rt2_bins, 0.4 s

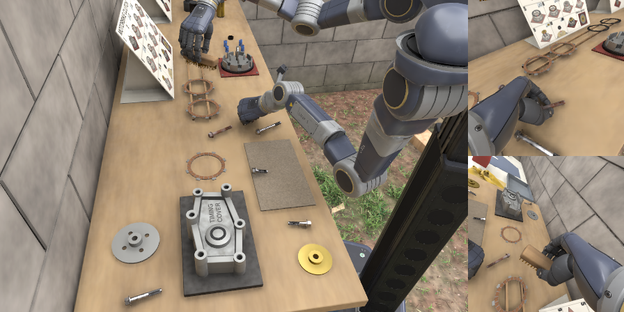R 604 -145 229, 2 17 -99, 16 97 17, 26, tips 15 24 124, 22 66 126, 4 65 126, -12 65 122, -27 60 109. L 446 -180 14, 4 -45 -89, -100 -8 0, 0, tips 16 -35 124, 16 -56 125, 7 -44 70, -9 -41 62, -21 -39 55. Base. Camera 239 748 718, 20 -70 -68, -96 -28 1

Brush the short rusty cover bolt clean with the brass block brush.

0 86 101 87 146 126 144 224 128 128 128 128 128 128 128 128 128 128 128 128 128 128 128 128 128 128 128 128 128 255 129 129 128 128 128 128 128 128 126 127 127 127 127 127 127 128 128 128
